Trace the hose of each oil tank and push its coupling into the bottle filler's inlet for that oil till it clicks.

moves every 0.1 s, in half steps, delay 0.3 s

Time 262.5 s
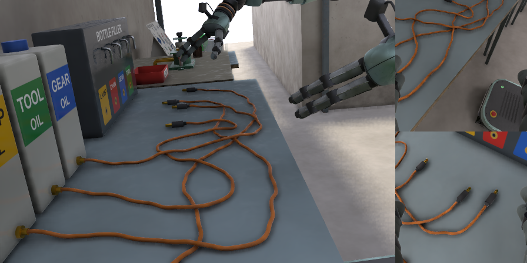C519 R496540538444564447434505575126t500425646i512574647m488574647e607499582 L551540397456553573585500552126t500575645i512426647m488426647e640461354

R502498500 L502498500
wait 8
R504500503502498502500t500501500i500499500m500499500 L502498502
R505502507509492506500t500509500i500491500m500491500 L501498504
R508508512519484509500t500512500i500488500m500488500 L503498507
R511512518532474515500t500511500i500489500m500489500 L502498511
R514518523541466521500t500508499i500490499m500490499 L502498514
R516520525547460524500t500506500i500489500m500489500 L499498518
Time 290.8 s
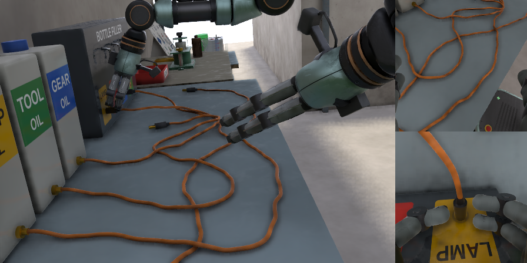C519 R444558491460592494501494400025t500478629i512520630m488521631e548504503 L525540379453553571584500555126t500575645i512426647m488426647e626480329

R594534480498466500500
R586532481498470500500
R564524486500478500500
R545516491500484500500
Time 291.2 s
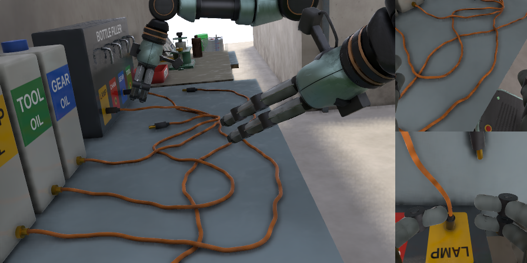C519 R462558487462592487520494402027t500477629i512521630m488521631e565508505 L525539379453553571584500555126t500575645i512426647m488426647e626480329

R524508495
hold
hold
hold
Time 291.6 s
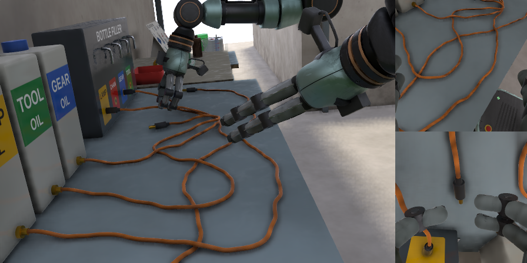C519 R474563484465592481534494406027t500477629i512521630m488521631e574509505 L525540379453552571584500555126t500575645i512426647m488426647e626480329

hold
hold
R504498503
hold
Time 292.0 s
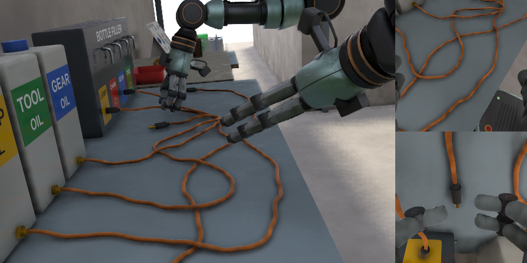C519 R475563484465592481534494406027t500477629i512521630m488521631e574509505 L525540379453553571584500555126t500575645i512426647m488426647e626480329

R502500502
hold
R502498502
R502500502500498500500
R496514501
R488530500500496500500
R486534499500496500500
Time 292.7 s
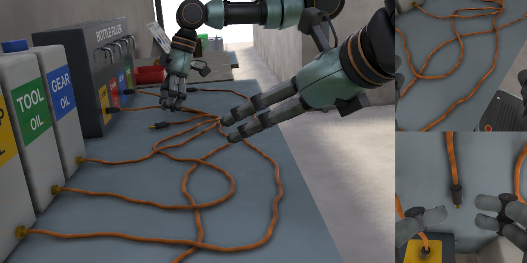C519 R474564484465592481534494406027t500477629i512521630m488521631e574509506 L525540379453553571584500555126t500575645i512426647m488426647e626480329

R488530500500496500500
R494526501
R498520500
R502516500
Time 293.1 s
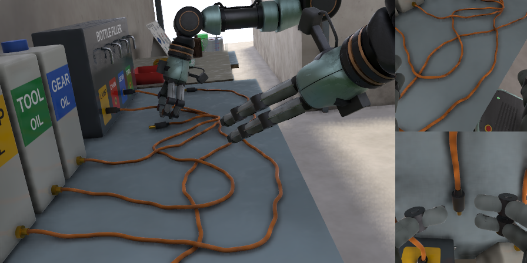C519 R472570484466592480537494407027t500477629i512521630m488521631e570509505 L525540379453553571584500555126t500575645i512426647m488426647e626480329

R502514500
R502510502
R504506503
Ri500501502
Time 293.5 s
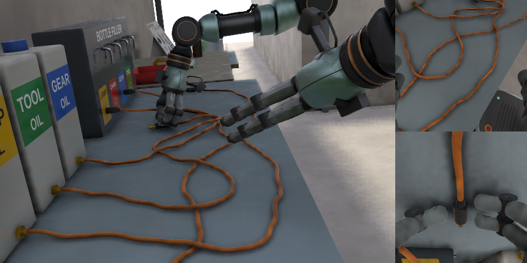C519 R471574483466592480537494407026t500477629i512521630m488521631e569509504 L525540379453553571584500555126t500575645i512426647m488426647e626480329

Rt500506500i500498502m500496500
Ri500497502m500495500
Rm500495500
Rt500503500i500497502m500495500
